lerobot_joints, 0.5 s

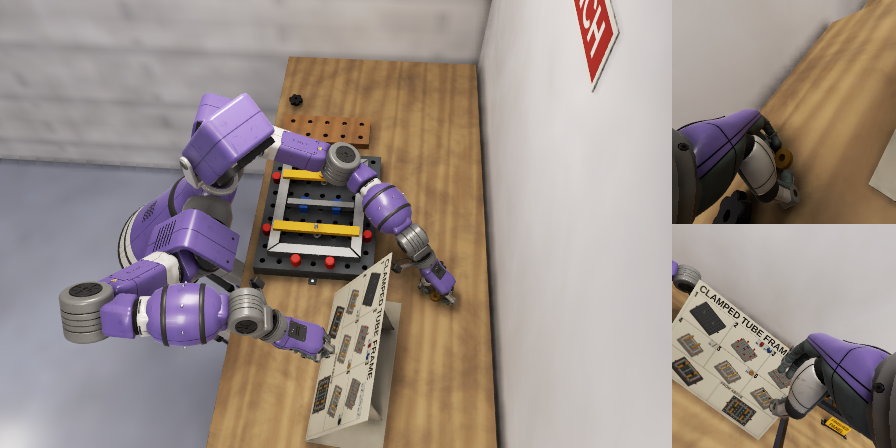R joints 68 134 -30 130 117 -47 16, 349 -379 327, 0 0 -100, 100 0 0, 40, tips 15 19 124, 24 75 126, 7 75 126, -10 41 66. L joints 99 6 -90 52 59 -42 26, 657 -55 -4, 0 0 -100, -87 50 0, 24, tips 17 -20 107, 16 -73 107, 6 -44 74, -10 -40 66. Torso joints 406. Base. Camera 486 -875 1529, -7 56 -82, 100 9 -2
{"right_j1.pos": 67.8, "right_j2.pos": 133.6, "right_j3.pos": -30.0, "right_j4.pos": 129.7, "right_j5.pos": 116.7, "right_j6.pos": -46.8, "right_j7.pos": 15.8, "right_grip.pos": 42, "right_thumb_x.pos": 14.7, "right_thumb_y.pos": 19.4, "right_thumb_z.pos": 124.2, "right_index_x.pos": 24.2, "right_index_y.pos": 74.7, "right_index_z.pos": 125.6, "right_middle_x.pos": 6.6, "right_middle_y.pos": 74.6, "right_middle_z.pos": 125.5, "right_ring_x.pos": -9.8, "right_ring_y.pos": 40.7, "right_ring_z.pos": 65.5, "left_j1.pos": 98.6, "left_j2.pos": 6.2, "left_j3.pos": -89.6, "left_j4.pos": 52.4, "left_j5.pos": 59.4, "left_j6.pos": -42.3, "left_j7.pos": 26.5, "left_grip.pos": 25, "left_thumb_x.pos": 17.1, "left_thumb_y.pos": -20.0, "left_thumb_z.pos": 106.8, "left_index_x.pos": 16.5, "left_index_y.pos": -73.4, "left_index_z.pos": 107.3, "left_middle_x.pos": 6.1, "left_middle_y.pos": -43.7, "left_middle_z.pos": 74.2, "left_ring_x.pos": -9.7, "left_ring_y.pos": -39.9, "left_ring_z.pos": 65.9, "t1.pos": 406.1, "forward.pos": 0.0, "left.pos": 0.0, "turn_left.pos": 0.0}

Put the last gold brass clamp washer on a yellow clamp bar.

{"right_j1.pos": 67.8, "right_j2.pos": 133.6, "right_j3.pos": -29.9, "right_j4.pos": 129.6, "right_j5.pos": 116.7, "right_j6.pos": -46.8, "right_j7.pos": 15.8, "right_grip.pos": 42, "right_thumb_x.pos": 14.6, "right_thumb_y.pos": 19.5, "right_thumb_z.pos": 124.2, "right_index_x.pos": 24.2, "right_index_y.pos": 74.7, "right_index_z.pos": 125.6, "right_middle_x.pos": 6.5, "right_middle_y.pos": 74.8, "right_middle_z.pos": 125.5, "right_ring_x.pos": -9.9, "right_ring_y.pos": 41.0, "right_ring_z.pos": 65.3, "left_j1.pos": 98.7, "left_j2.pos": 6.2, "left_j3.pos": -89.6, "left_j4.pos": 52.4, "left_j5.pos": 59.4, "left_j6.pos": -42.6, "left_j7.pos": 26.4, "left_grip.pos": 18, "left_thumb_x.pos": 17.1, "left_thumb_y.pos": -24.1, "left_thumb_z.pos": 105.9, "left_index_x.pos": 17.5, "left_index_y.pos": -68.4, "left_index_z.pos": 107.5, "left_middle_x.pos": 6.1, "left_middle_y.pos": -43.7, "left_middle_z.pos": 73.7, "left_ring_x.pos": -9.7, "left_ring_y.pos": -40.2, "left_ring_z.pos": 65.5, "t1.pos": 406.0, "forward.pos": 0.0, "left.pos": 0.1, "turn_left.pos": 0.0}
